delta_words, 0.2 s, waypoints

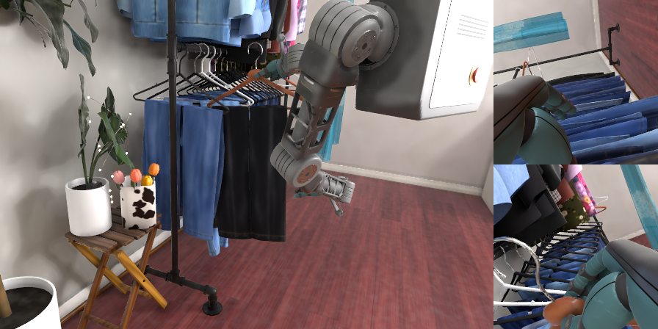R 50 66 1268, -79 42 45, 47 -5 88, 13, tips 15 31 124, 24 59 125, 6 58 125, -10 43 56. L 237 487 1237, -79 39 47, -45 14 -88, 96, tips 15 8 124, 21 -102 125, 4 -104 125, -13 -104 121. Base. Camera 1027, 2 30 95, 100 -5 0

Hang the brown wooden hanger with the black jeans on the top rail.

R up 2 ccw 1 close 13t506533486i496483492m500488495 L left 23 down 4 away 13 tipaway 0 close 15t500493500i500507500m500510500r500510500 B500500500
